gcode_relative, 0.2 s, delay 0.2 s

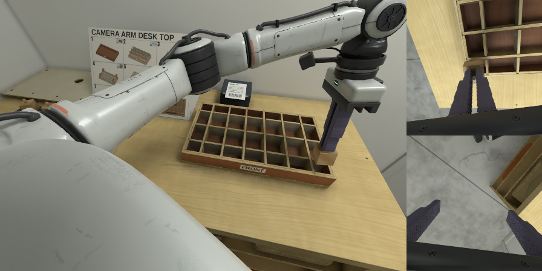R 335 -368 161, 0 0 -100, 53 85 0, 128. L 545 14 138, -7 -21 -98, 86 49 -17, 8. Base. Head 41 46. Camera 130 53 463, 52 46 -72, 66 -75 0

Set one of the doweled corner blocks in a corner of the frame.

T2 G91 G1 X0.0 Y-0.6 Z-2.0 A0.0 B0.0 C0.0 S0.0
